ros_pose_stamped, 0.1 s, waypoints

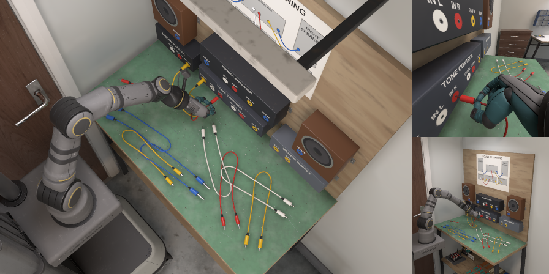R 598 -60 115, 68 5 -73, -7 -99 -14, 0, tips 15 28 91, 16 42 92, 5 38 52. Base. Camera 93 -588 1593, 26 28 -92, 74 -68 0
pose: {position: {x: 0.5976, y: -0.0602, z: 0.1150}, orientation: {x: -0.928, y: 0.058, z: -0.364, w: 0.052}}
gripper: {position: 0.0000}
thumb: {thumb_x: 0.0146, thumb_y: 0.0283, thumb_z: 0.0909}
index: {index_x: 0.0162, index_y: 0.0418, index_z: 0.0923}
middle: {middle_x: 0.0054, middle_y: 0.0384, middle_z: 0.0520}
base: {forward: 0.0000, left: 0.0000, turn_left: 0.000}

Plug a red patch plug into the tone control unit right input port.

pose: {position: {x: 0.6054, y: -0.0596, z: 0.1152}, orientation: {x: -0.929, y: 0.056, z: -0.362, w: 0.053}}
thumb: {thumb_x: 0.0157, thumb_y: 0.0384, thumb_z: 0.0859}
index: {index_x: 0.0181, index_y: 0.0318, index_z: 0.0853}
middle: {middle_x: 0.0054, middle_y: 0.0375, middle_z: 0.0529}
base: {forward: 0.0001, left: 0.0010, turn_left: 0.000}
